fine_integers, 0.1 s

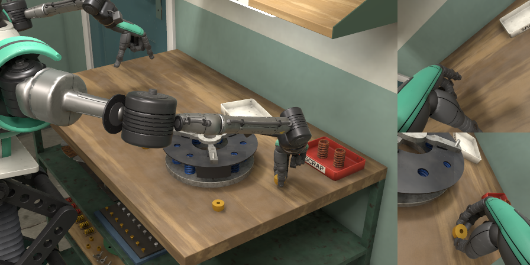R 558 -447 28, -2 0 -100, 66 75 -1, 19, tips 15 29 124, 25 63 126, 6 62 125, -9 40 61, -21 40 55. L 485 155 146, 0 -1 -100, -100 0 0, 72, tips 16 13 123, 15 -106 124, 6 -43 74, -10 -40 66, -22 -39 59. Base. Camera -248 -1308 796, 48 73 -48, 83 -55 0
55783,-44685,2759,-11031,-29212,110,1876,1452,2895,12427,2452,6344,12558,605,6197,12499,-948,4015,6104,-2104,4006,5532,48543,15502,14644,22220,-22185,95,7208,1565,1258,12258,1531,-10551,12377,618,-4349,7424,-959,-4032,6641,-2169,-3937,5925,0,0,0

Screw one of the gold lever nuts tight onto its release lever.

55853,-44168,6472,-8435,-30068,143,381,1600,4318,12047,2298,5469,12277,584,5688,12287,-951,4018,5930,-2102,4057,5332,48529,15519,14653,22219,-22184,99,7215,1564,1250,12260,1566,-10586,12355,619,-4350,7435,-964,-4062,6608,-2153,-3938,5869,-1,-3,2
